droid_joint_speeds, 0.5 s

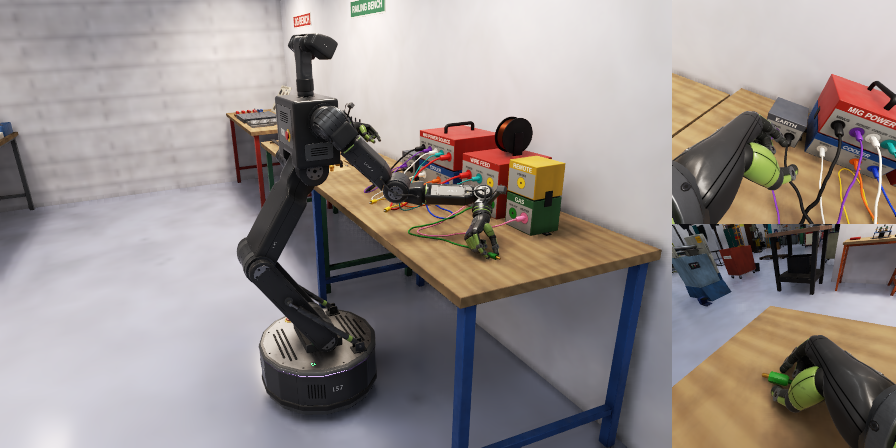R joints 38 14 32 50 -63 -93 149, 413 -622 814, 12 -66 -74, -98 -19 1, 13, tips 15 27 124, 15 66 125, 6 43 74, -10 40 66, -22 39 60. L joints -5 41 26 122 59 -65 55, 461 352 1017, 42 -66 -62, -85 -53 -1, 19, tips 15 -23 124, 15 -70 126, 6 -43 74, -10 -40 66, -21 -39 60. Torso joints 447. Base. Camera -506 -1799 1457, 31 89 -34, 94 -34 -5

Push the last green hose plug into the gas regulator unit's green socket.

[0.00, 0.00, 0.00, 0.00, 0.00, 0.00, 0.00, 0.97, -0.001, 0.006, 0.000, 0.000, -0.009, 0.000, 0.000, 0.000, 0.000, 0.000, 0.000, 0.000, 0.000, 0.000, 0.000, 0.00, 0.00, 0.00, 0.00, 0.00, 0.00, 0.00, 0.81, 0.000, 0.000, 0.000, 0.000, 0.000, 0.000, 0.000, 0.000, 0.000, 0.000, 0.000, 0.000, 0.000, 0.000, 0.000, 0.000, 0.000, 0.000, 0.000]
